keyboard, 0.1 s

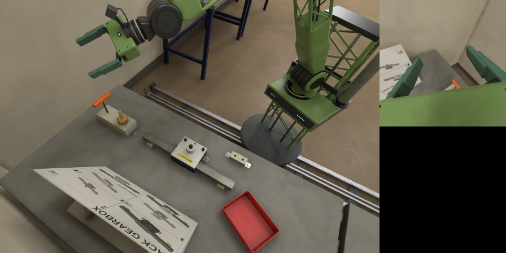R -274 359 498, -88 33 -33, -44 -33 84, 104. Base. Camera 763, 3 81 59, 100 -4 0

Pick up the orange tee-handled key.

> a3 f3 i3 q1
